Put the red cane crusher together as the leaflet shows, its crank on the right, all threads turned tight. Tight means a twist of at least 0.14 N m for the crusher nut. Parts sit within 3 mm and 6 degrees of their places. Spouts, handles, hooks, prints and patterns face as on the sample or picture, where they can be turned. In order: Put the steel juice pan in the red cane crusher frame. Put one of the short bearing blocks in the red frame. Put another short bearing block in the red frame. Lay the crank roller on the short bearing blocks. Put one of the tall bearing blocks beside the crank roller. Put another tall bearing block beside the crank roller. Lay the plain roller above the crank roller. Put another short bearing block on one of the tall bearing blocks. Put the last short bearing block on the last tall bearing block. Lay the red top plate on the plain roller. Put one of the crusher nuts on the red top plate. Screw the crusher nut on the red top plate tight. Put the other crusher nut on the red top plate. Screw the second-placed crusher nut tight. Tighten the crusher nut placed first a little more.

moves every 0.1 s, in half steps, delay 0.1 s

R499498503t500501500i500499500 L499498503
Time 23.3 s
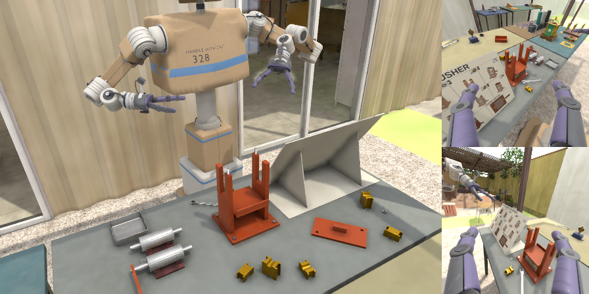C529 R455599515599507490490492401126t500426646i500574647e364605573 L544599547469550419405489530126t500575646i500426647e600588638

R495506496493500504500t500504501i500494502
R487520487481500512500t500515504i500478505
R475538475465500524500t500506502i500491503
R466552465453498534500t500514503i500478503
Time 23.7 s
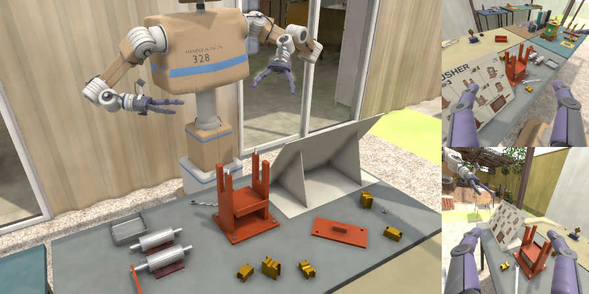C529 R453604512598514488491479403107t500436649i500560651e362603571 L544600547469550419405489530126t500575646i500426647e600588638

R459562457446494541500t500499499i500501499
R455566455442490543500t500507500i500490500
R454568453442488546500t500489496i500518495
R457570454442486546500
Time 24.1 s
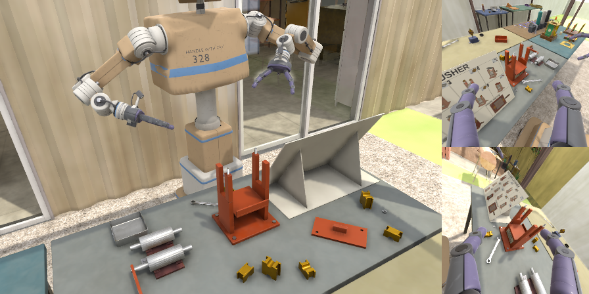C529 R444618502592537484509442419099t500439649i500555650e358595564 L544600546469550419405489530126t500575646i500426647e600588638

R457570454443482548500
R457570454444478549500
R456570452447476552500
R457568454451474550500
